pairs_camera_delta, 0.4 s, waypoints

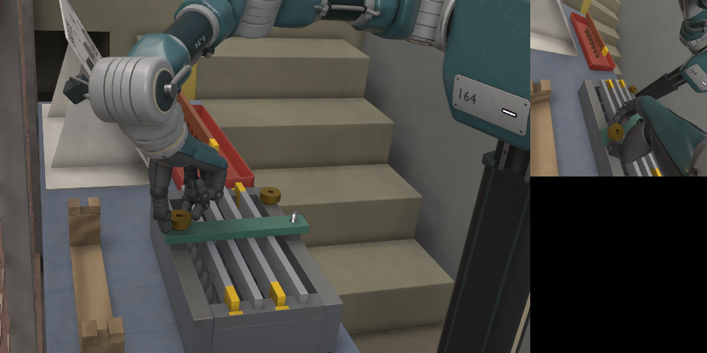R -111 50 870, -9 90 42, 52 -31 79, 36, tips 14 21 124, 24 73 126, 6 73 125, -10 41 65, -21 39 59. Base. Camera 549, 10 -90 -43

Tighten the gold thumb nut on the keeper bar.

position x=-1 y=+0 z=-2 rotation rx=+5.4 ry=-50.2 rz=-22.9 grip=+1 thumb thumb_x=+0 thumb_y=+0 thumb_z=+0 index index_x=+0 index_y=+1 index_z=-1 middle middle_x=+0 middle_y=+0 middle_z=+0 ring ring_x=+0 ring_y=+0 ring_z=+1 little little_x=+0 little_y=+0 little_z=+1 | base forward=+0 left=+0 turn_left=+0.0
